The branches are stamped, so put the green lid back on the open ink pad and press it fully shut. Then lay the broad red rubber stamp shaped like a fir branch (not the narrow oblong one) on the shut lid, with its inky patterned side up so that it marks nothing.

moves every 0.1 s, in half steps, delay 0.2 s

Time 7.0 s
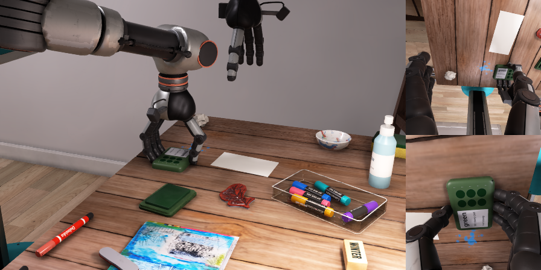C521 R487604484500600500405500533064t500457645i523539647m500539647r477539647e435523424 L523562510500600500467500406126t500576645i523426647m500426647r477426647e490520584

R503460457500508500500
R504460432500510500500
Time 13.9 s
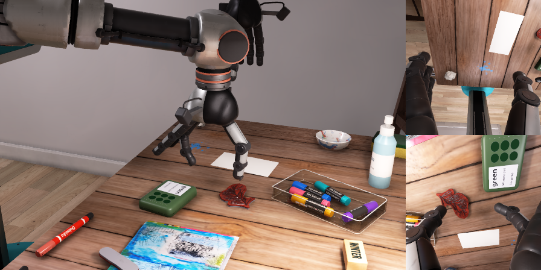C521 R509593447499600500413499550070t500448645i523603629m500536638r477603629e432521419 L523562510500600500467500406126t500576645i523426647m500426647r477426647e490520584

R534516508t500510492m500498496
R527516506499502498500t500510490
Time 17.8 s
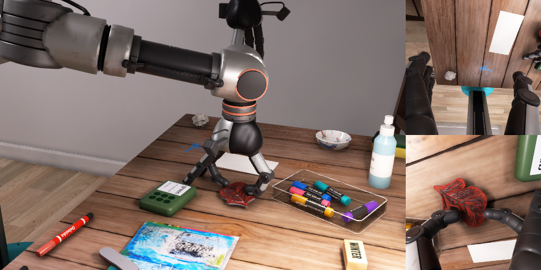C521 R518606449500600500415500552032t500473629i523591638m500523630r477591638e438531432 L523562510500600500467500406126t500576645i523426647m500426647r477426647e490520584

R463460495500508500500t500506498i500495503r500495503
R442458489500510500500i500497502r500497502
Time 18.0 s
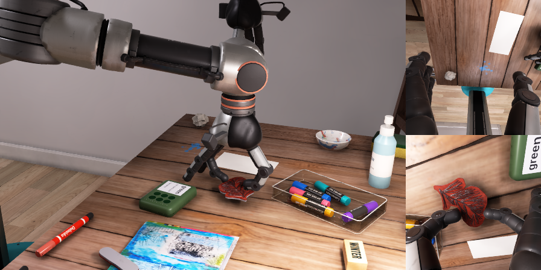C521 R517603449500600500415500553032t500473629i523591639m500523630r477591639e438529431 L523562510500600500467500406126t500576645i523426647m500426647r477426647e490520584

R424464486500510500500i500497502r500497502
R414476485503508501500
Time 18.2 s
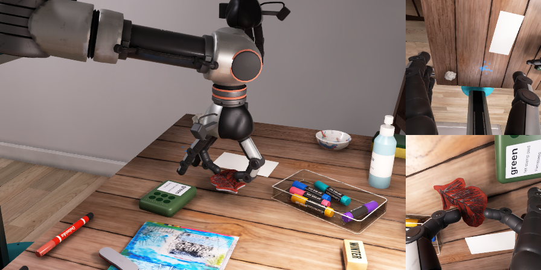C521 R512599448500600499417501556032t500473629i523587641m500522630r477587641e435526425 L523562510500600500467500406126t500576645i523426647m500426647r477426647e490520584

R416490485503508501500i500499500r500499501e446474433
R424504486501510502500e454486447
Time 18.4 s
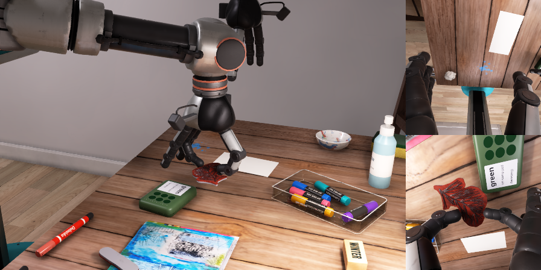C521 R503595447501600499419501559032t500473629i523586642m500522630r477586642e430521416 L523562510500600500467500406126t500576645i523426647m500426647r477426647e490520584

R441514491501508504500i500500499r500501499e463498461
R463522495501506504500i500497501r500503498
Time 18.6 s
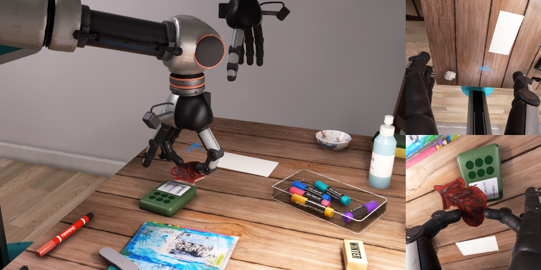C521 R494595445501600499421502562032t500473629i523585642m500522630r477586642e423518408 L523562510500600500467500406126t500576645i523426647m500426647r477426647e490520584

R480520496501504502500i500495502
Ri500494503
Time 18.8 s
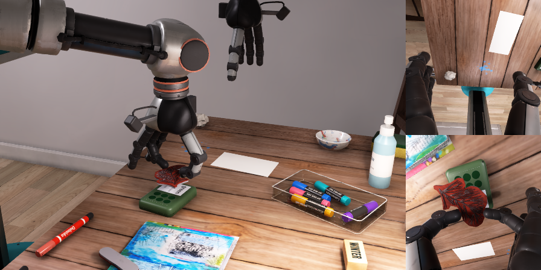C521 R487597444500600500424501565032t500473629i523584642m500522630r477585643e418518403 L523562510500600500467500406126t500576645i523426647m500426647r477426647e490520584

hold
hold
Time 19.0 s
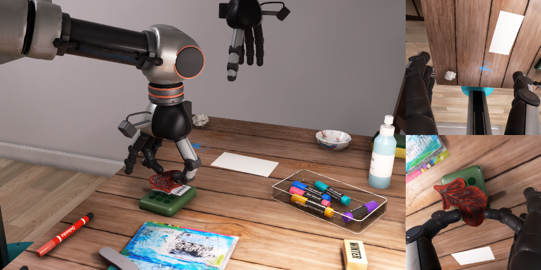C521 R487598444500600500424501565032t500473629i523582643m500522630r477586642e418519403 L523562510500600500467500406126t500576645i523426647m500426647r477426647e490520584

R501510504
R502520506
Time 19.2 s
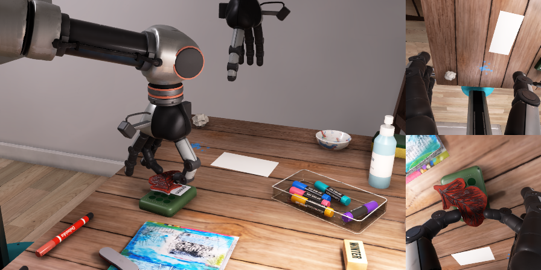C521 R487598444500600500424500565032t500473629i523579645m500522630r477587641e418519402 L523562510500600500467500406126t500576645i523426647m500426647r477426647e490520584

R501522504
R501520502
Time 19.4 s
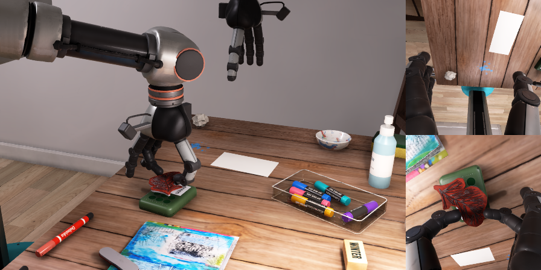C521 R487600445500600500424500565032t500473629i523578645m500522630r477587641e418519403 L523562510500600500467500406126t500576645i523426647m500426647r477426647e490520584

R500514500
R500510500
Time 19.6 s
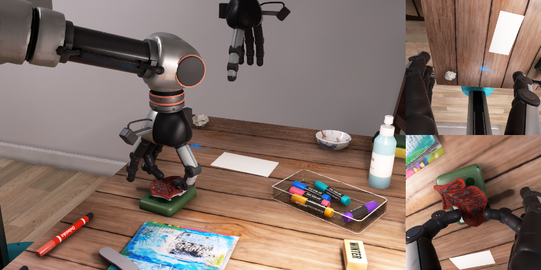C521 R487603445500600500424500565032t500473629i523578645m500522630r477587641e419521403 L523562510500600500467500406126t500576645i523426647m500426647r477426647e490520584

hold
hold
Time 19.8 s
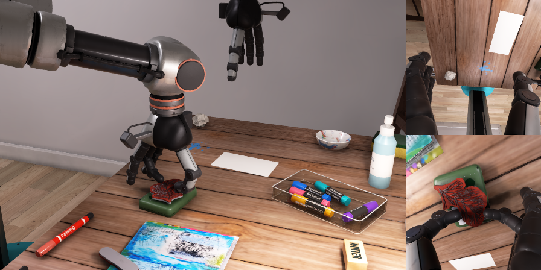C521 R487603445500600500424500565032t500473629i523578645m500522630r477587641e419522403 L523562510500600500467500406126t500576645i523426647m500426647r477426647e490520584

hold
Rt500503499m500496499r500501499
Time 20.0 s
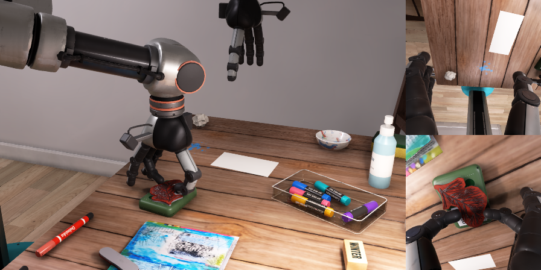C521 R487604445500600500424500565032t500473629i523578645m500522630r477587641e419522404 L523562510500600500467500406126t500576645i523426647m500426647r477426647e490520584

Rt500501500m500499500r500501500
Rt500499500m500501500
Rt500498500m500502500r500501499
Rt500497500m500503500
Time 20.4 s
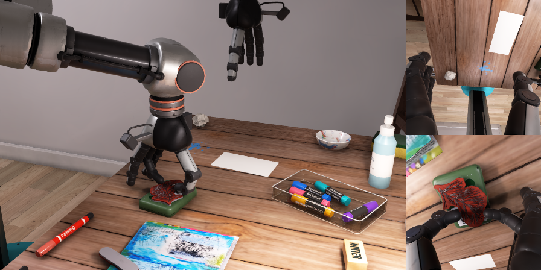C521 R487604445500600500424500565032t500473629i523578645m500522630r477586642e419522404 L523562510500600500467500406126t500576645i523426647m500426647r477426647e490520584

Rt500496500m500503500
Rt500494500i500510495m500508500r500506496
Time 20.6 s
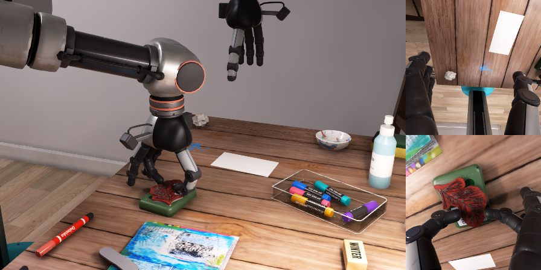C521 R487604445500600500424500565034t500472629i523578645m500524630r477586641e419522404 L523562510500600500467500406126t500576645i523426647m500426647r477426647e490520584

Ri500514492r500511492
Rt500497500i500517490r500512491
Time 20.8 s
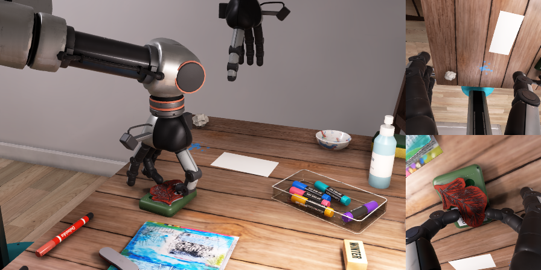C521 R487604445500600500424500565038t500470629i523578645m500526631r477587641e419522404 L523562510500600500467500406126t500576645i523426647m500426647r477426647e490520584

Ri500513491r500511492
R500494500i500511492r500507494
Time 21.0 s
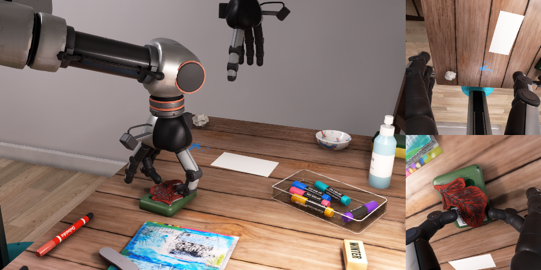C521 R487604445500600500424500565046t500467629i523588640m500531631r477593637e419522404 L523562510500600500467500406126t500576645i523426647m500426647r477426647e490520584

R500484500i500507494
R498468501r500502498
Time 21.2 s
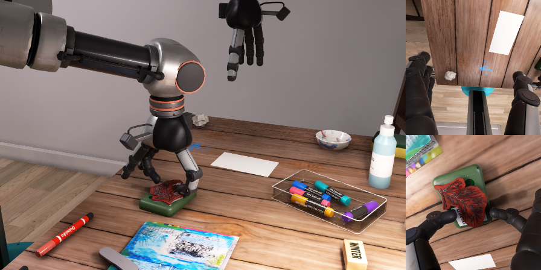C521 R487604445500600500424500565048t500466629i523596635m500532631r477599632e419522404 L523562510500600500467500406126t500576645i523426647m500426647r477426647e490520584

R496452501i500502498
R487438504t500497505i500503497m500506508r500501499
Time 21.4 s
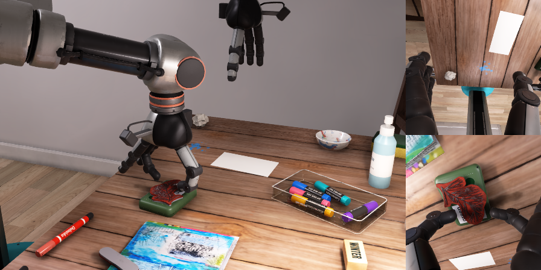C521 R487601445500600500424500565048t500466629i523601631m500532631r477601630e419521403 L523562510500600500467500406126t500576645i523426647m500426647r477426647e490520584

R474426510t500492512m500512515
R464426513501500502500t500485515
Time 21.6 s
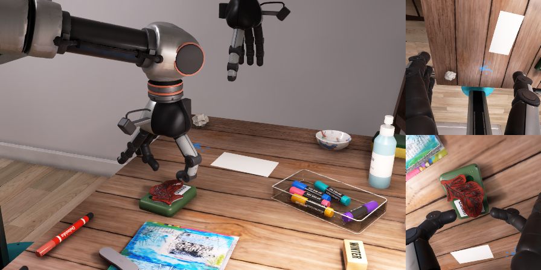C521 R486595445500600500424500565048t500466629i523600632m500532631r477602630e418519403 L523562510500600500467500406126t500576645i523426647m500426647r477426647e490520584

R460436513m500510509
R464450511
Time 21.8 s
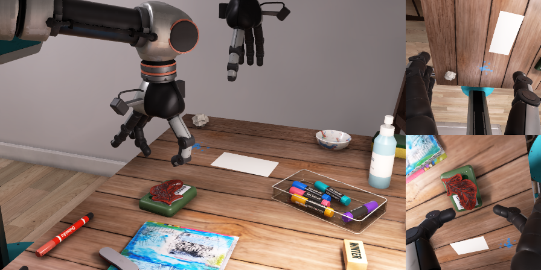C521 R482585447500600500424500565066t500459639i523600631m500543643r477602629e414512400 L523562510500600500467500406126t500576645i523426647m500426647r477426647e490520584

R471464509
R482480508
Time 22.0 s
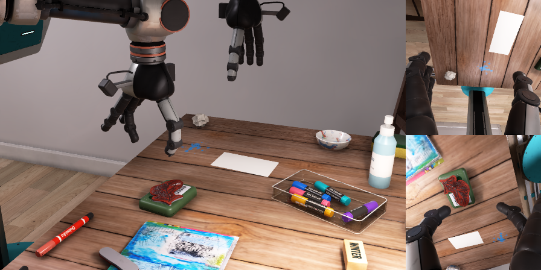C521 R477579448500600500424500565078t500451645i523600631m500547646r477602629e412509398 L523562510500600500467500406126t500576645i523426647m500426647r477426647e490520584

R494492502
R500498500
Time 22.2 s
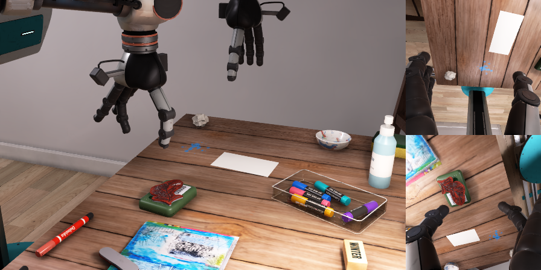C521 R475577449500600500424500565080t500450645i523600631m500548647r477602629e411508398 L523562510500600500467500406126t500576645i523426647m500426647r477426647e490520584

hold
hold
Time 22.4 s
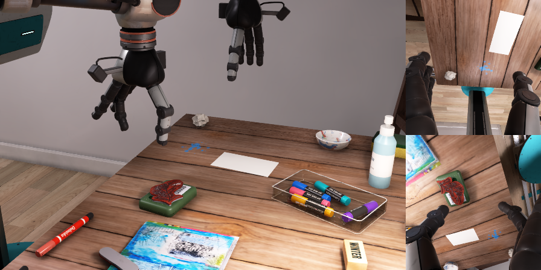C521 R475576449500600500424500565080t500450645i523600631m500548647r477602629e411508398 L523562510500600500467500406126t500576645i523426647m500426647r477426647e490520584

hold
hold
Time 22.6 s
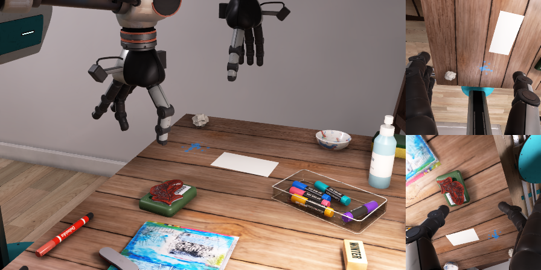C521 R475576449500600500424500565080t500451645i523600631m500548647r477602629e411508398 L523562510500600500467500406126t500576645i523426647m500426647r477426647e490520584

hold
hold
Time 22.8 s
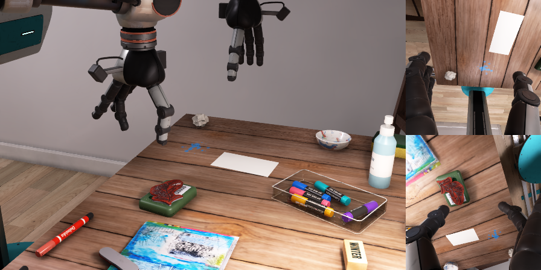C521 R475576449500600500424500565079t500451645i523600631m500548647r477602629e411508398 L523562510500600500467500406126t500576645i523426647m500426647r477426647e490520584

hold
hold
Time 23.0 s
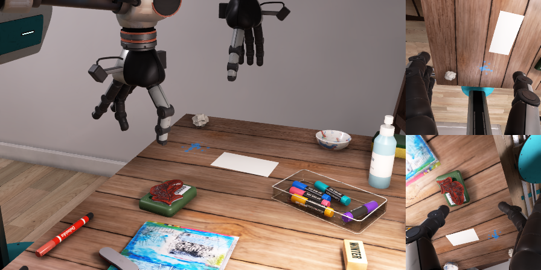C521 R475576449500600500424500565079t500451645i523600631m500548647r477602629e411508398 L523562510500600500467500406126t500576645i523426647m500426647r477426647e490520584

hold
hold
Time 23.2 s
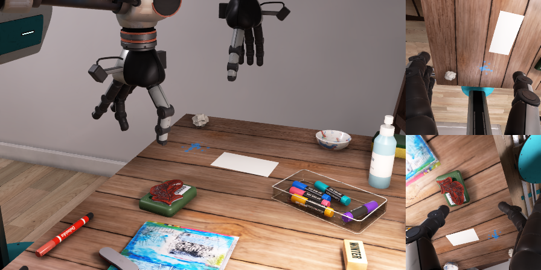C521 R475576449500600500424500565079t500451645i523600631m500548647r477602629e411508398 L523562510500600500467500406126t500576645i523426647m500426647r477426647e490520584

done
